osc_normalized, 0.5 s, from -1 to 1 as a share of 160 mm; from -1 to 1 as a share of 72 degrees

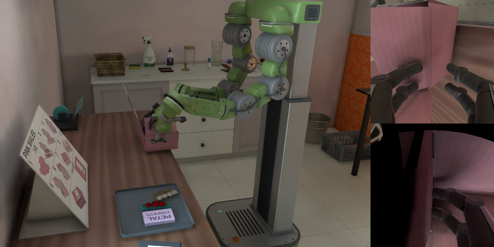R 580 -74 835, 73 -4 -68, -2 100 -8, 3, tips 19 -13 144, 18 6 140, -18 3 143, -18 -16 145. L 561 151 897, 19 -65 -74, 0 75 -66, 36, tips 19 30 147, 18 -22 144, -18 -31 147, -18 30 147. Base. Camera 783 1514 1475, -23 -90 -36, -97 24 2

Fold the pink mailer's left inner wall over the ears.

[0.000, 0.000, 0.000, 0.000, 0.000, 0.000, 1.00, 0.000, 0.000, 0.000, 0.000, 0.000, 0.000, 0.000, 0.000, 0.000, 0.000, 0.000, 0.000, 0.017, -0.093, -0.027, -0.004, -0.045, 0.049, 0.22, 0.000, 0.000, 0.000, 0.000, -0.042, 0.009, 0.000, 0.010, -0.001, 0.000, 0.000, 0.000, 0.000, 0.000, 0.000]
